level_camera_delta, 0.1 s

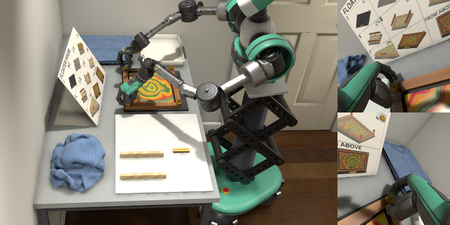R -140 1252 1898, 0 100 -1, -71 1 71, 32, tips 15 23 124, 24 70 125, 6 70 125, -10 40 63, -22 39 58. L -106 1252 1607, 0 100 1, 93 0 36, 32, tips 15 -24 124, 23 -71 125, 7 -70 125, -10 -39 65, -21 -39 59. Base. Camera 1300, 4 63 78, 100 -7 0

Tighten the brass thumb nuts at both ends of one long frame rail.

R500499496500500500501t500500500i500500500m500500500r500500502l501500501 L501500496500500500501t499501500i500500500m500500500r500500500l500500500 B500500500
